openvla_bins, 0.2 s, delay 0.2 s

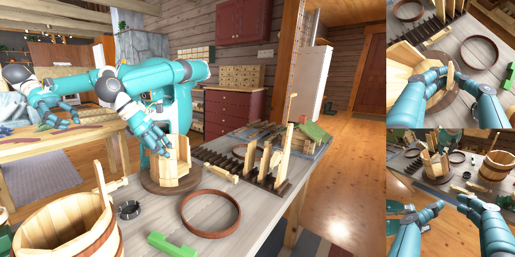R -409 -22 587, 75 67 0, -27 30 -92, 23, tips 0 -20 146, 12 19 147, -12 20 147. L -82 71 538, 59 75 29, 4 33 -94, 4, tips 0 11 144, 12 -10 146, -12 -10 146. Base. Camera 364, -1 -95 -31

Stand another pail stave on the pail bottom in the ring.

128 128 128 128 128 128 46 128 128 128 128 128 128 128 128 128 128 126 131 128 128 128 0 128 128 128 128 128 128 128 128 128 128 128 128
